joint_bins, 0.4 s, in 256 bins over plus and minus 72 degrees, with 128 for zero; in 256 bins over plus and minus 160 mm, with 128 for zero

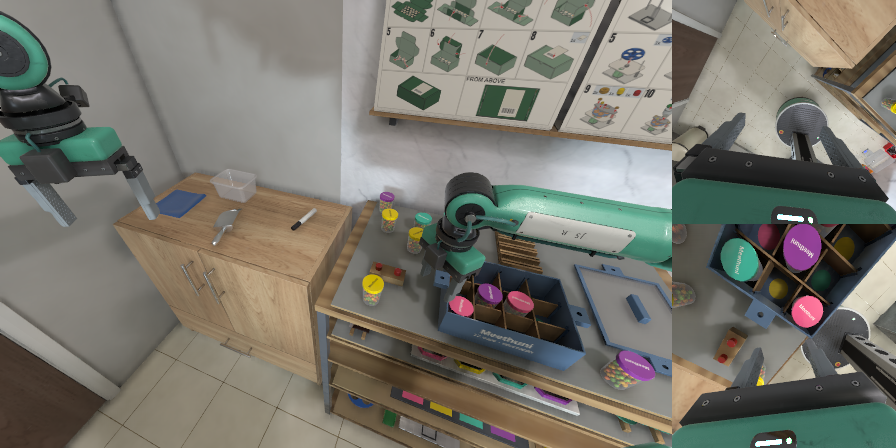R joints 87 62 -86 126 -91 92 -43, 458 -271 126, 0 0 -100, -96 -29 0, 62. L joints 129 55 -106 110 116 -98 53, 501 284 333, 0 0 -100, 0 -100 0, 110. Torso joints 624. Base. Camera 139 -12 575, 76 -10 -64, -14 -99 0

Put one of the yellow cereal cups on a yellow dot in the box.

126 103 128 116 124 128 140 145 128 128 128 128 128 128 128 255 128 128 128 128
